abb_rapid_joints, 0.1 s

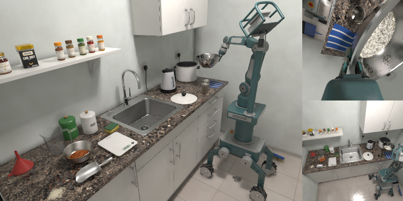R joints 27 -15 109 20 77 25, 350 -95 1199, 31 22 -93, 77 52 38, 5. Base. Camera -421 1784 1704, 61 -67 -42, -76 -64 -7
MoveAbsJ [27.4,-15.1,108.6,20.2,76.7,25.3], vmax, fine, tool0;
g_MoveTo 5.0;
Set_base [0.0,0.0,0.0];

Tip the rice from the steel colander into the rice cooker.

MoveAbsJ [28.2,-14.0,107.2,20.1,76.7,24.1], vmax, fine, tool0;
g_MoveTo 0.0;
Set_base [0.0,-0.1,0.0];
